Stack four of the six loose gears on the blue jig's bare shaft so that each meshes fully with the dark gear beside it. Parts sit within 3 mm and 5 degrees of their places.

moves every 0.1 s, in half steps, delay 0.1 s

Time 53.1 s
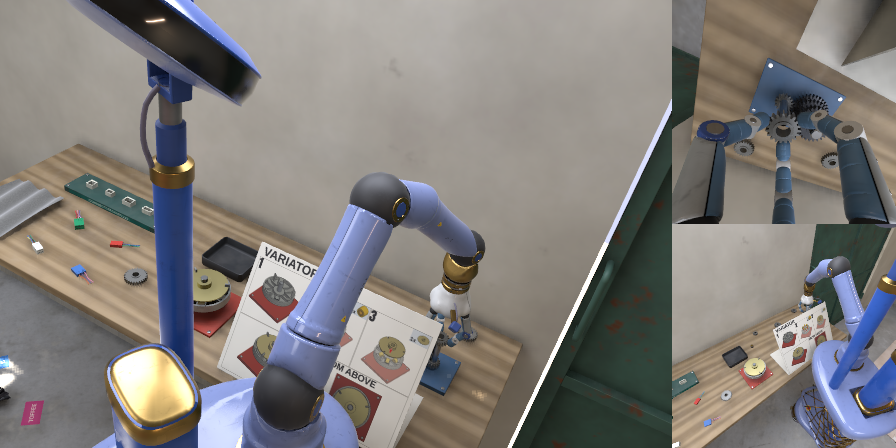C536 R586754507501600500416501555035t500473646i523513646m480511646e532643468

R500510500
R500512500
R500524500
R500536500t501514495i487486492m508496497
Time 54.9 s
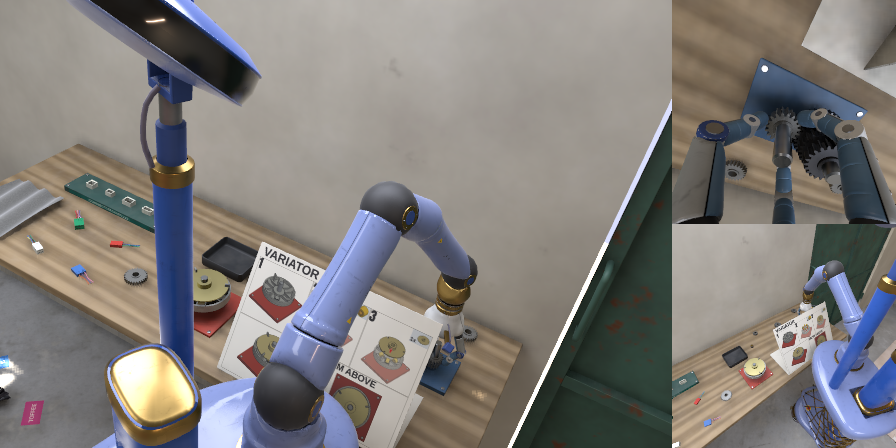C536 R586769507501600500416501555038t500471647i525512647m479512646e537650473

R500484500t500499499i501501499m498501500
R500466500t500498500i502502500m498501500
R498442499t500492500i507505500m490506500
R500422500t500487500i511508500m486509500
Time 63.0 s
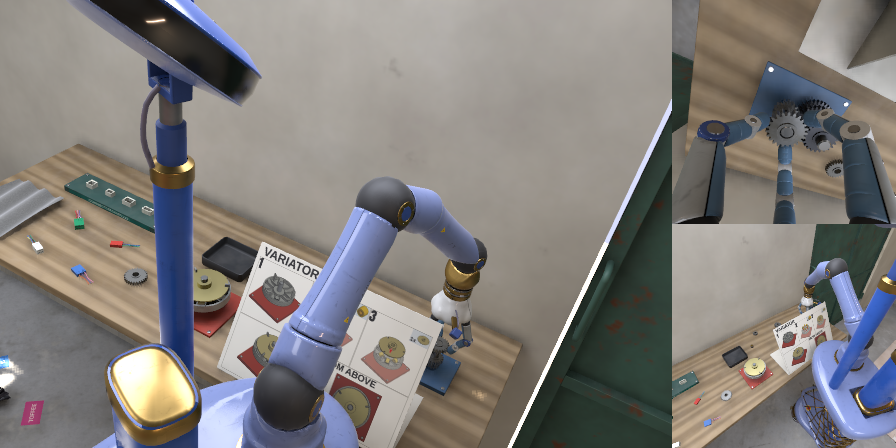C536 R587760506499600498417500556043t500473646i527517647m476516647e535646470

R500520500t501510496m517495493
R500518500
R502516501
R500514500
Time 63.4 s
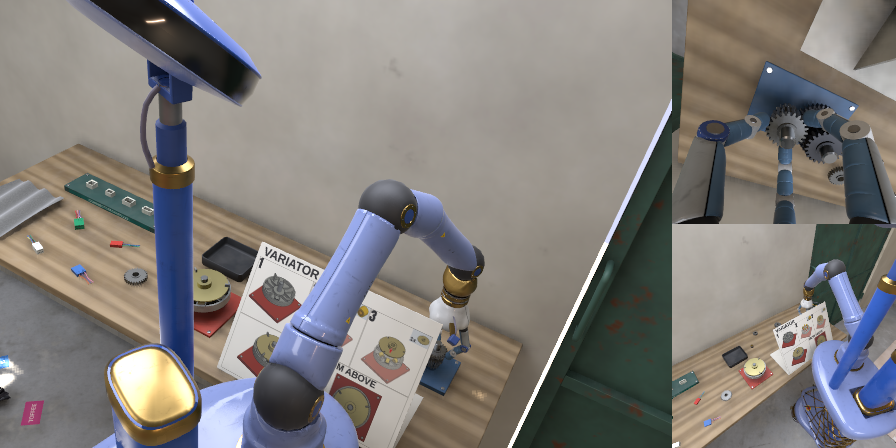C536 R587764506499600498417501556043t500473646i528517647m476516646e536649472

R500508500
hold
hold
Rt500508497i484493494m512496496
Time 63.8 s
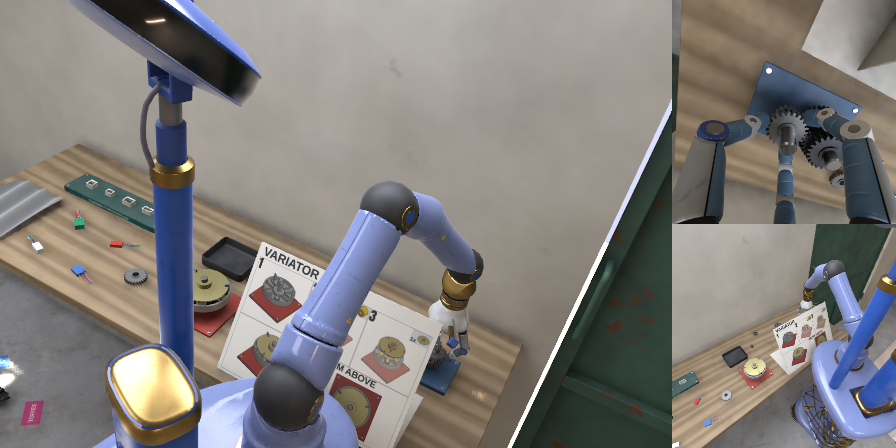C536 R587765506499600498417501556044t500473646i529517647m476516646e537649472

R500498500t500503499i494497498m504499499
Rt500499500i501500500m499500500
R500494500t500499500i501500500m499501500
R500480500t500498500i501501500m499501500
R500462500t500498500i501501500m498501500
R498438499t500493500i504502500m495502500
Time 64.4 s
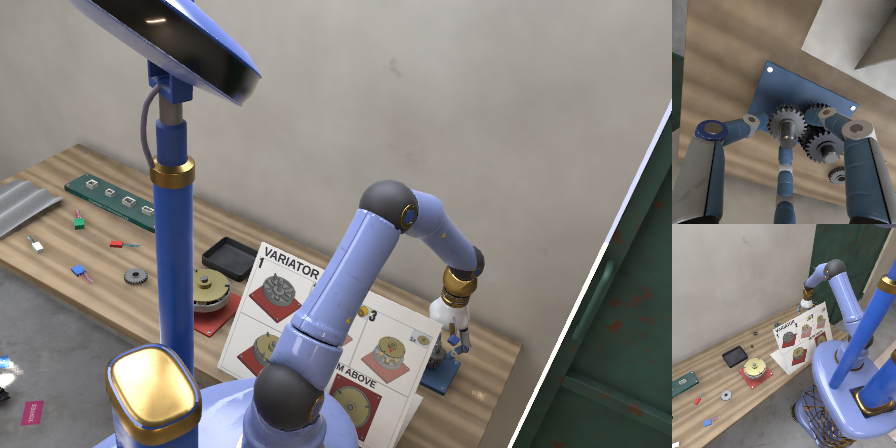C536 R587761506500600498417501556048t500470646i530518647m474517646e536647470

R493420502t500488500i509505500m490505500e472468477
R471424516t500484500i513507500m486507500e460470483
R443440533t500487500i510505500m488506500e454474488
R419468545499498502500i505502499m492503500e454480495
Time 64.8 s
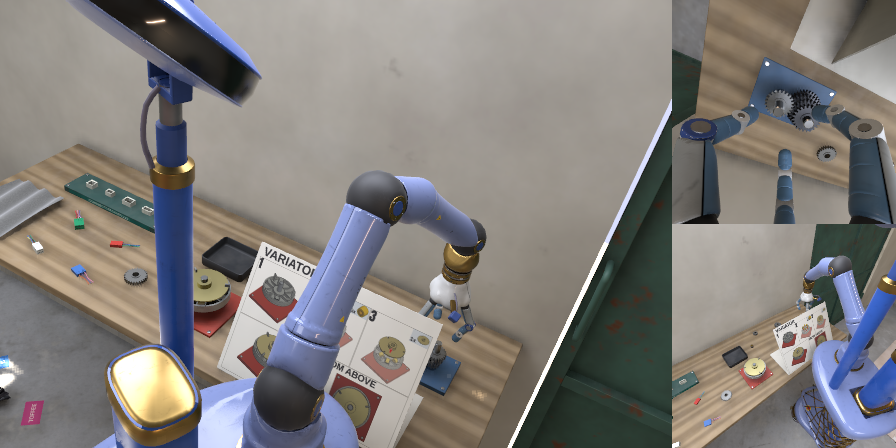C536 R581745510500600499417501556076t500455646i541524647m462523647e527640466

R407490551e455488504
R405498554500498500500e456494509
R405500554e457496511
R404500556502498501500e459500512
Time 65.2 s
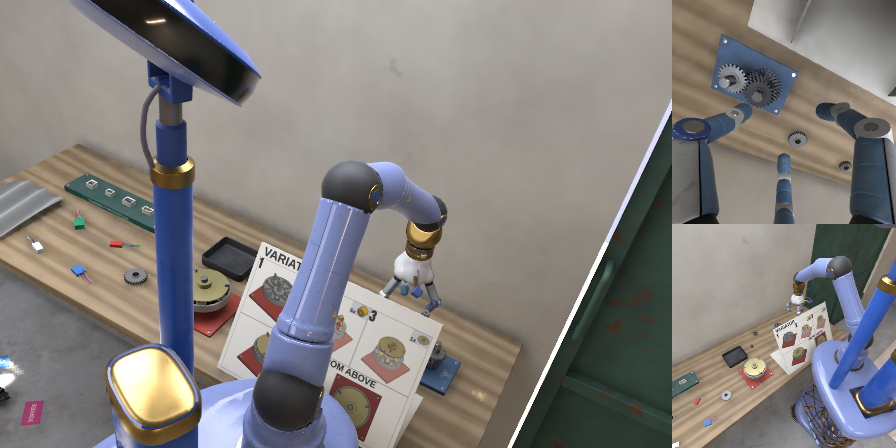C536 R560744521500600499416501555081t500452646i542524646m458524647e517638467

R404498556
R405498554502498501500
R405500554500496500500
R405500554
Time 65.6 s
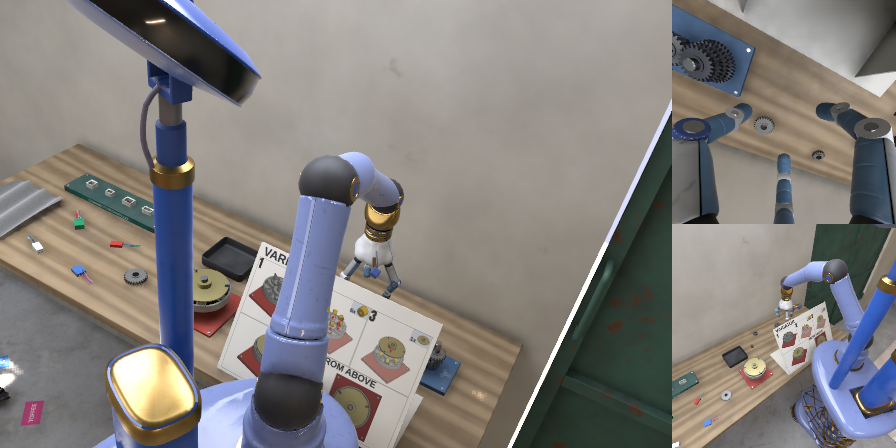C536 R539744533500600499415501553081t500452646i543524646m458524647e509639470

R405498554
R405498554502498501500
R405498554e458520523
R405500554503498500500e454524525
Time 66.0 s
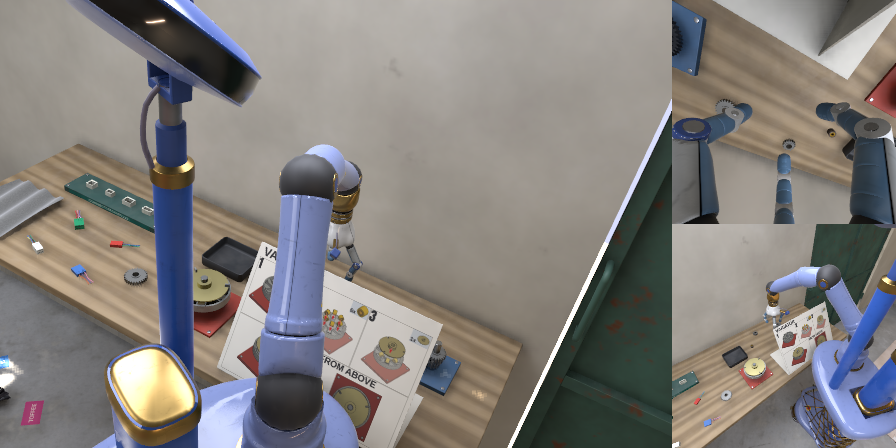C536 R517743545500600499415501552081t500452646i543524646m458524647e500643475

R403500553
R403498547502498501500
R401498539502498501500
R399500525502498501500
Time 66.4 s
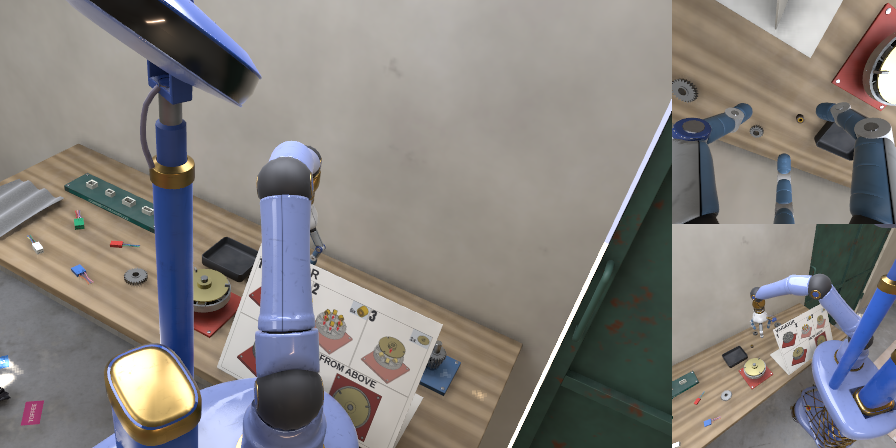C536 R495743556500600499414501551081t500452646i543524646m458524647e491649481

R398500509502498501500
R403498493502498501500
R406498480
R412498467500498500500e456490475
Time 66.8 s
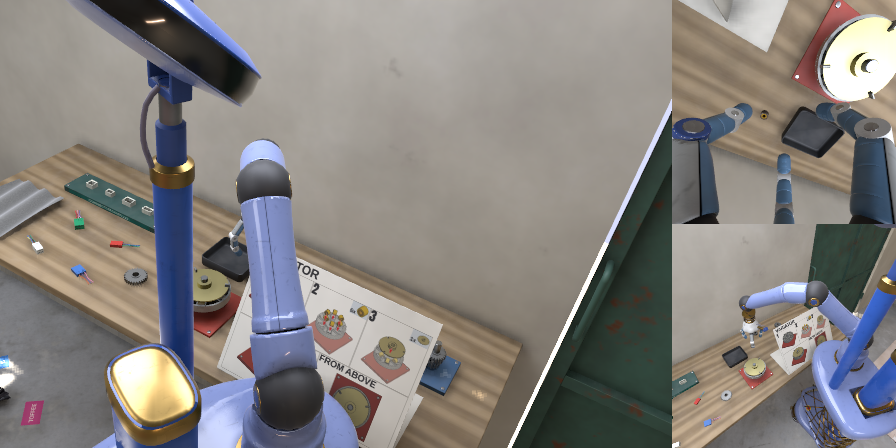C536 R473743555500600500413500550081t500452646i543524646m458524647e482650479

R424500461500498500500
R444500468500498500500
R466498479
R484498488
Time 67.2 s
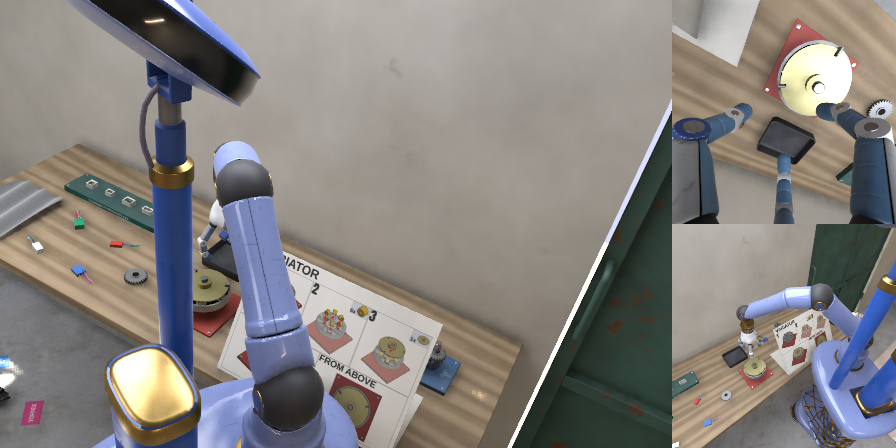C536 R461743548501600500413500549081t500452646i543524646m458524647e476648475

hold
R500500500
hold
hold
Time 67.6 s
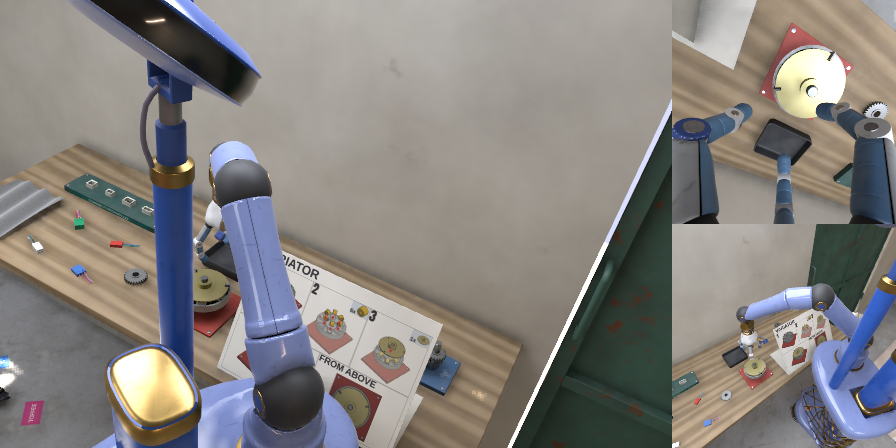C536 R460743548500600500413500549081t500452646i543524646m458524647e476648474

hold
B499501500
B495505500
B490510501
B485515502
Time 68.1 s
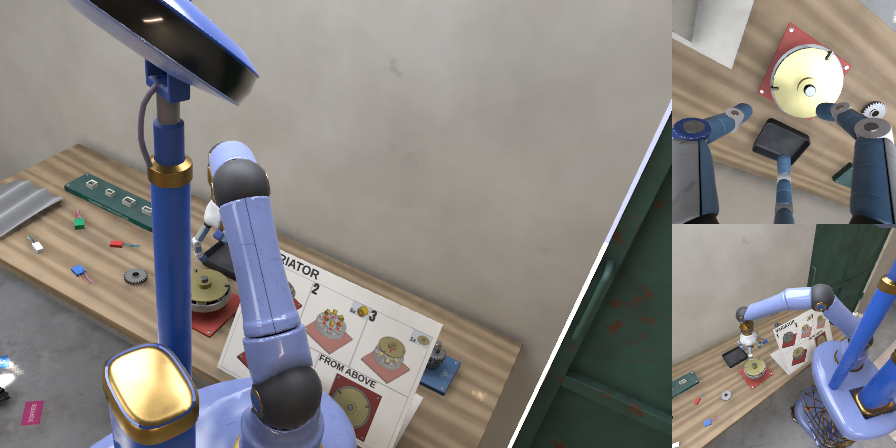C536 R457743548500600500413500549081t500452646i543524646m458524647e473648475

B481519502
B479522502
B477524503
B476524503
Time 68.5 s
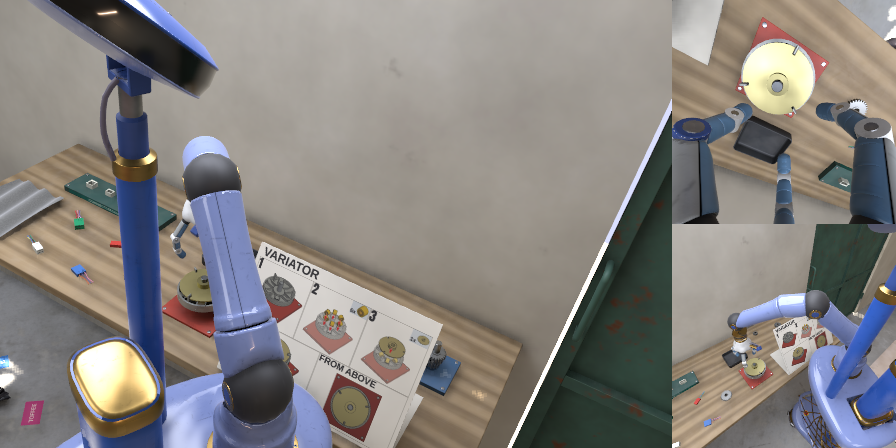C536 R443743550500600500412500548081t500452646i543524646m458524647e459648477

B477523502
B478522502
B481519502
B486515502
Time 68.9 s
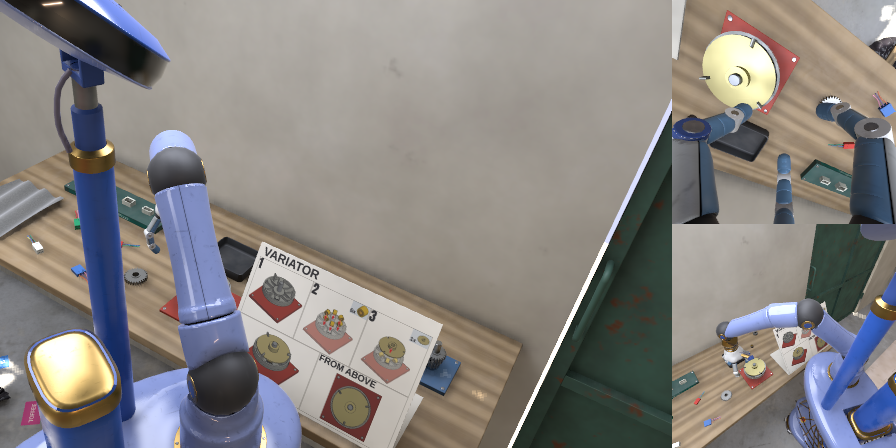C536 R428743552501600500412500547081t500452646i543524646m458524647e446648479

B491510501
hold
hold
hold
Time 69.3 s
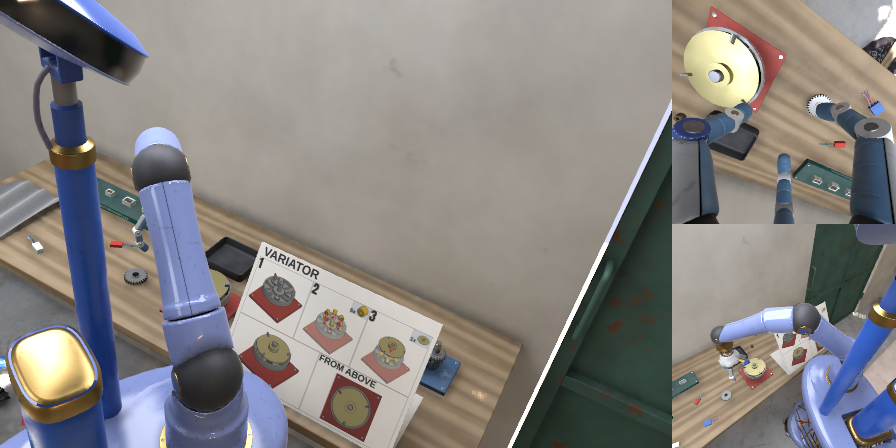C536 R425743552500600500412500547081t500452646i543524646m458524647e442648479

hold
hold
hold
R488506503
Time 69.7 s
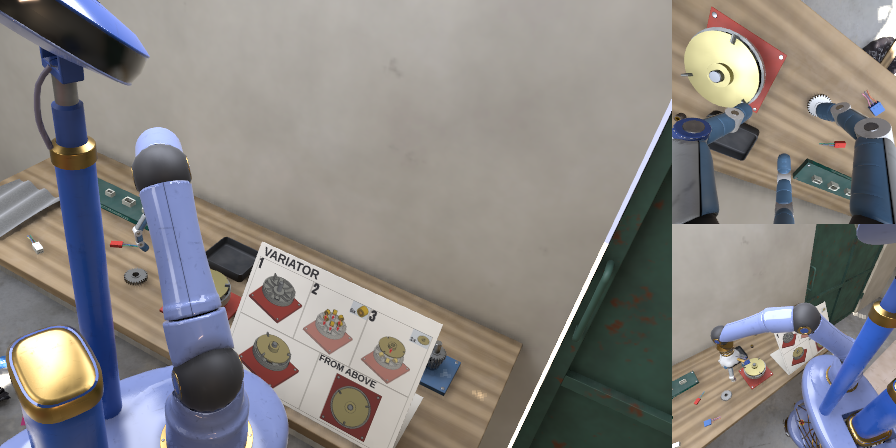C536 R425743552500600500412500547081t500452646i543524646m458524647e442648479

R473516510
R454530515
R440542520
R436554522
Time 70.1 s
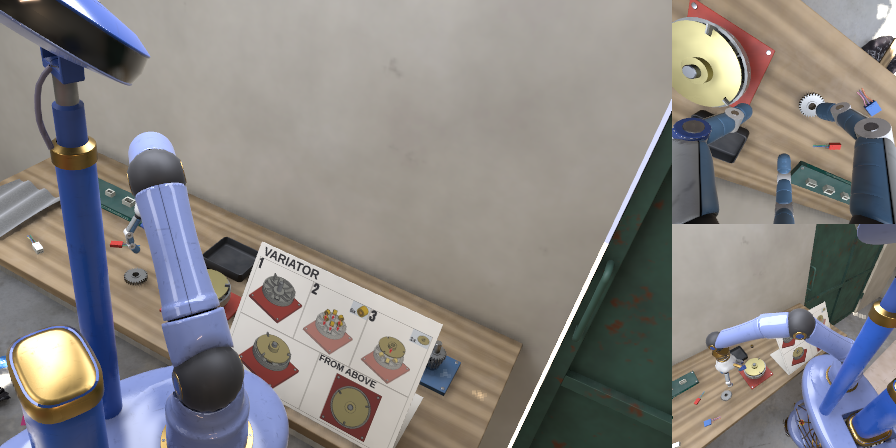C536 R415749555501600500412501547081t500452646i543524646m458524647e437655484

R440564520
R454570515
R469570512
R485556506
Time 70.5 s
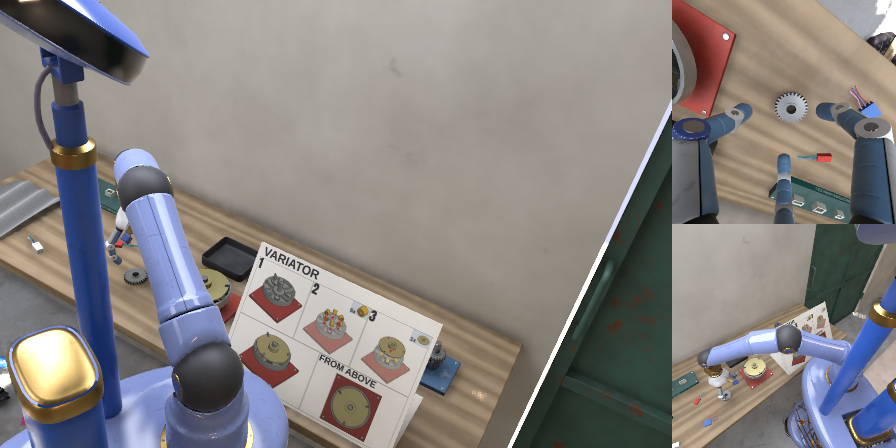C536 R405764559501600499412501547081t500452646i543524646m458524647e431668490

R496536502
R500516500
R500506500
hold
